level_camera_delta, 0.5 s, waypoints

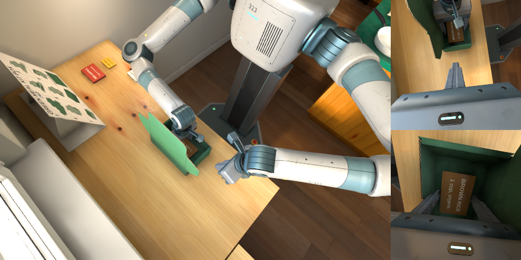R 19 966 420, 0 100 0, -70 0 -71, 100. L 156 783 265, -24 94 24, 71 0 71, 0. Base. Camera 983, 8 88 46, 100 -9 0

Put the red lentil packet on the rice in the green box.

R501428508 L500500500500500500500 B500500500
